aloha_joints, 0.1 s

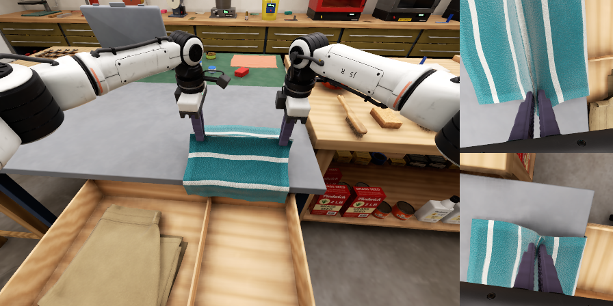R joints 93 10 -91 48 -90 87 127, 633 -109 942, 10 0 -99, -99 -1 -10, 7. L joints 95 17 -95 53 92 -85 -53, 633 149 940, 11 0 -99, -99 -1 -11, 9. Torso joints 347. Base. Head 6 43. Camera 152 8 1322, 73 7 -68, 10 -100 0
[1.653, 0.289, -1.652, 0.925, 1.605, -1.486, -0.926, 0.07, 1.630, 0.182, -1.596, 0.843, -1.579, 1.515, 2.224, 0.05, 0.347, 0.000, 0.000, 0.000, 0.098, 0.750]

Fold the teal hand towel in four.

[1.714, 0.306, -1.653, 0.972, 1.603, -1.493, -0.898, 0.07, 1.683, 0.214, -1.584, 0.908, -1.588, 1.523, 2.258, 0.04, 0.347, 0.000, 0.000, 0.000, 0.100, 0.750]
